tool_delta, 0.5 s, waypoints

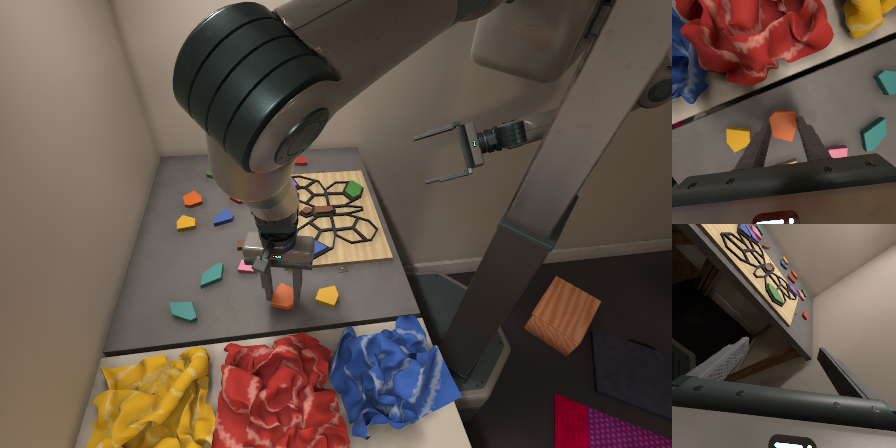R 299 634 959, -91 41 3, -27 -66 71, 128. L -82 669 471, 0 100 0, -100 0 6, 48. Base. Camera 691, 3 69 72, 100 -5 0

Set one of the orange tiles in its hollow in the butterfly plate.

R500500500 L393486470500500517494 B500500500
